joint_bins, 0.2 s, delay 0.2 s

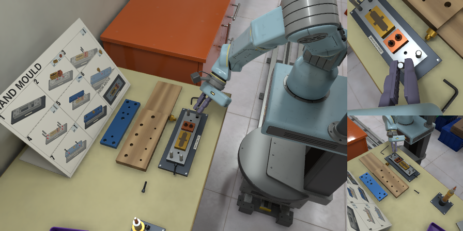R joints -70 47 -53 143 105 80 13, 409 265 810, 36 63 -69, 86 -50 -1, 8. Torso joints 428. Camera 289 852 1520, 21 -58 -79, -95 -33 -1

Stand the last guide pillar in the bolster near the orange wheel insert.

129 130 130 128 130 130 126 1 128
